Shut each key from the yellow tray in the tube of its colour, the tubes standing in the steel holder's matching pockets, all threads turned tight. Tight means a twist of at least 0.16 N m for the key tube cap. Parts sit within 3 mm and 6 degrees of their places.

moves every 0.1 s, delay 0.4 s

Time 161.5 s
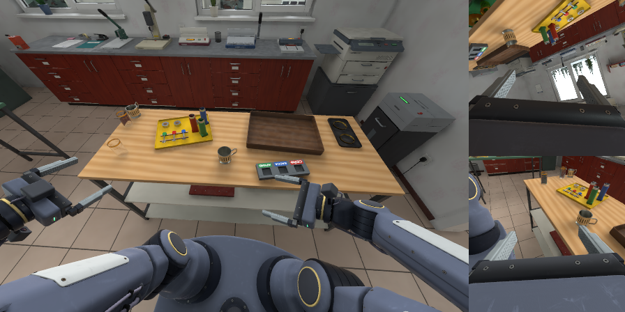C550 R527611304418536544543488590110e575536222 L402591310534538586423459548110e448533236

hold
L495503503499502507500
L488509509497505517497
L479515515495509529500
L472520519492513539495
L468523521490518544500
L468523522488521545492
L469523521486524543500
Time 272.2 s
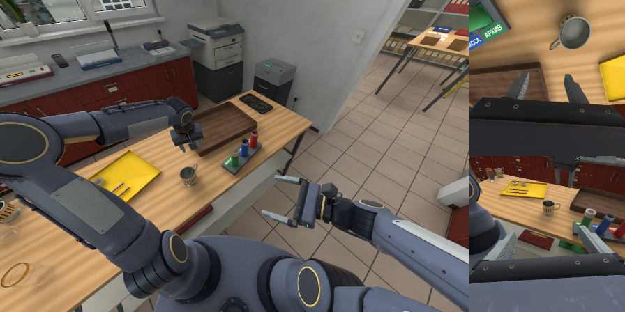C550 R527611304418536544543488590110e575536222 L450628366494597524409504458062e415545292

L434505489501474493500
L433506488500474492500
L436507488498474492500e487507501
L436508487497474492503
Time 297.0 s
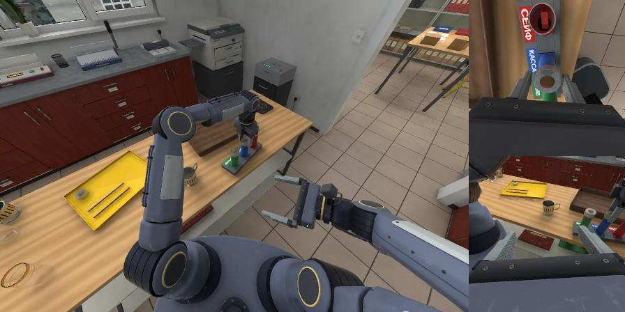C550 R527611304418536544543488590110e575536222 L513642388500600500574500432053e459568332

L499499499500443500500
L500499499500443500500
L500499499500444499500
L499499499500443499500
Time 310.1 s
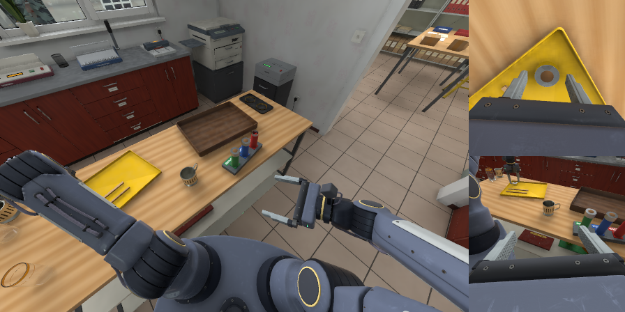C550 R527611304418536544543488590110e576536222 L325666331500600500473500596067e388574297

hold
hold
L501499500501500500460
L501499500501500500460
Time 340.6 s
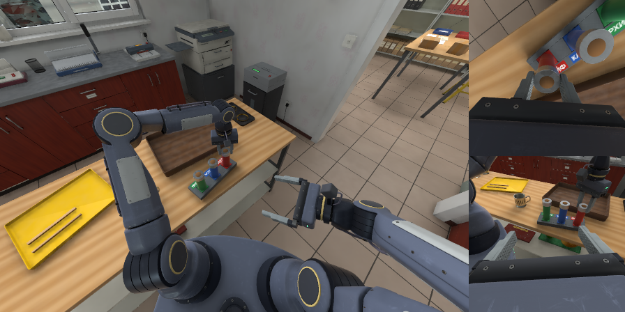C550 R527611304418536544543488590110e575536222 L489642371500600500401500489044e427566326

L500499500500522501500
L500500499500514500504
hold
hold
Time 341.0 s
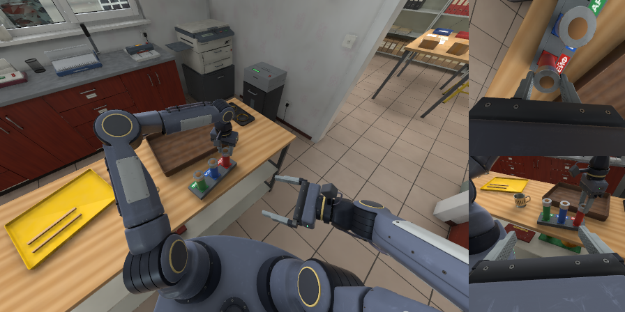C550 R527611304418536544543488590110e575536222 L489642371501600500407500537044e426568327

hold
L499500499500501500517
hold
hold
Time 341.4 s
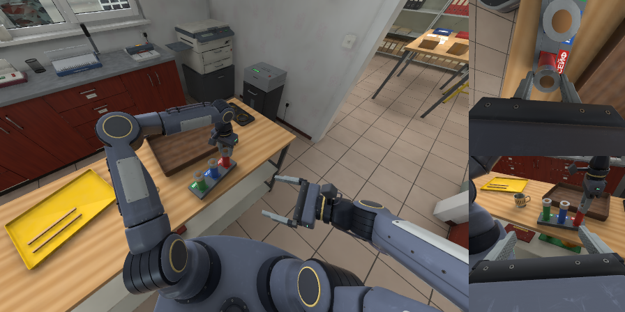C550 R527611304418536544543488590110e575536222 L489642371500600501416500554044e425570328

hold
L500492499
L500481499501500500500
L498469492504500499509
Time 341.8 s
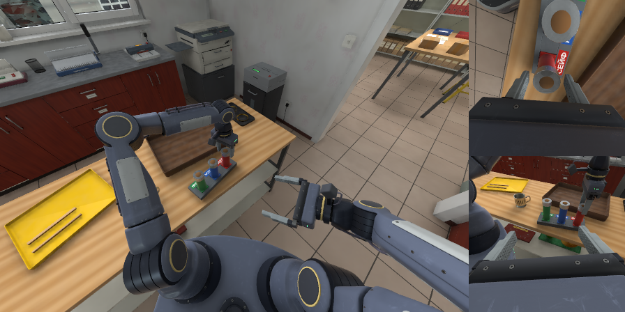C550 R527611304418536544543488590110e575536222 L489642371500600501416500555061e424570328

L494462480507500497500
L489462468511500496521
L486467460513500496500
L485471456513500496521
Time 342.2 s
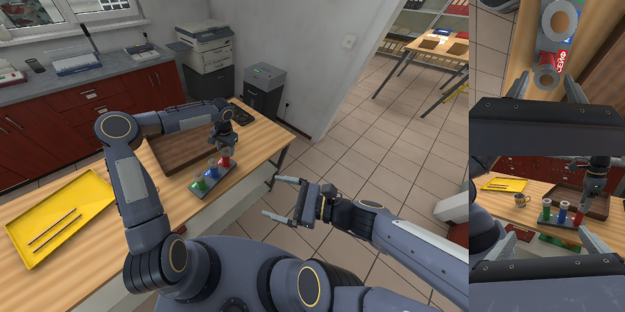C550 R527611304418536544543488590110e575536222 L489639371500600501416500555061e425569327

L486474456512500495500e483466429
L488478462511500496506
L491484470509500497500e501476437
L495490482505500499500e504486459
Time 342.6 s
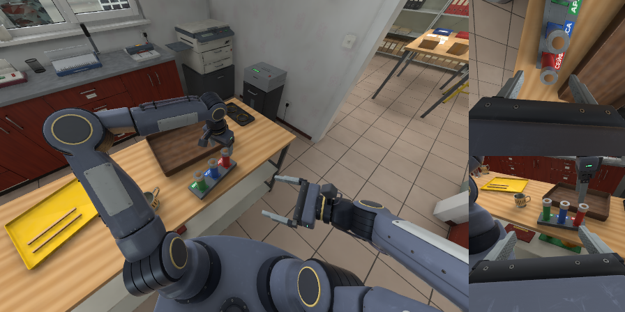C550 R527611304418536544543488590110e575536222 L485624360505599516416496555082e416555310

L497496491
hold
hold
hold
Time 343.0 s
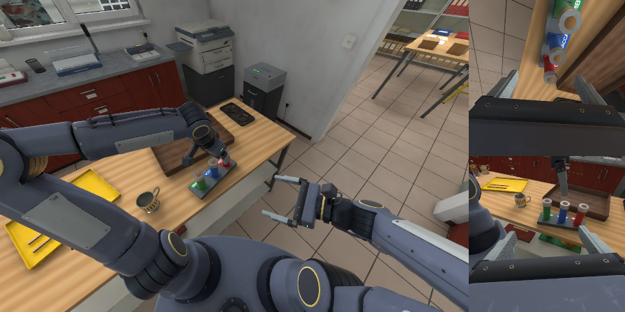C550 R527611304418536544543488590110e576536223 L480615345511594532416492553100e412542282

L500499500
hold
hold
hold
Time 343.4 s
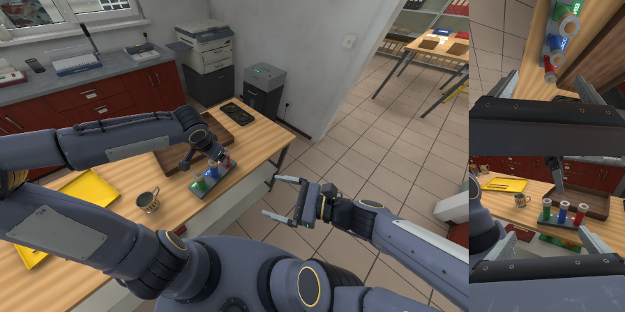C550 R527611304418536544543488590110e575536222 L480614343511594533416491553100e413540277

hold
hold
hold
hold
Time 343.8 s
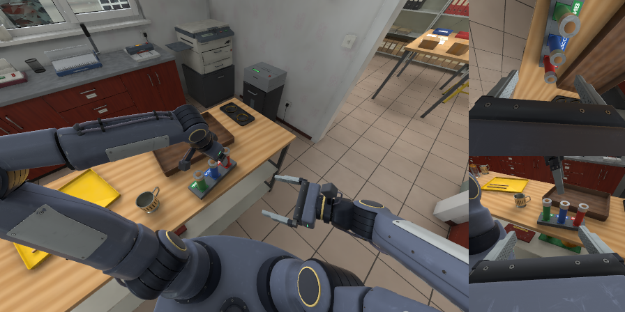C550 R527611304418536544543488590110e575536222 L480614343511594533416491553100e413541277

hold
hold
hold
hold
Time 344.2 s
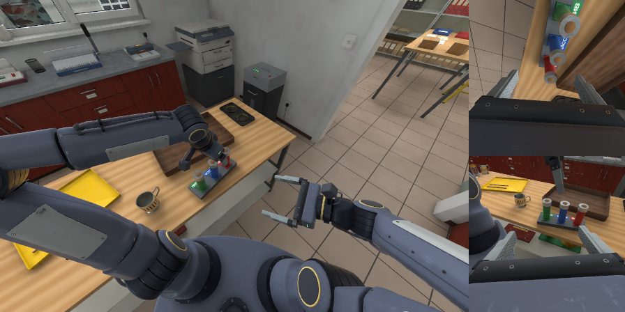C550 R527611304418536544543488590110e575536222 L480614343511594533416491553100e413541277

hold
hold
hold
hold
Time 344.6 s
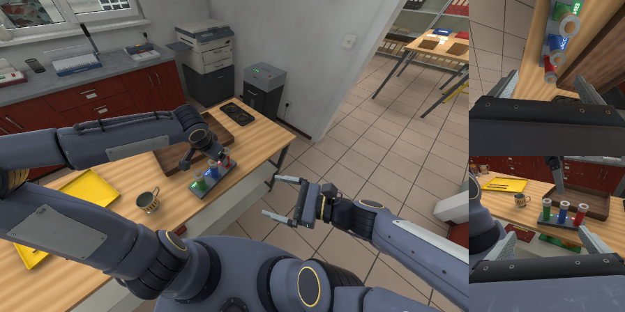C550 R527611304418536544543488590110e575536222 L480614343511594533416491553100e413541277

done
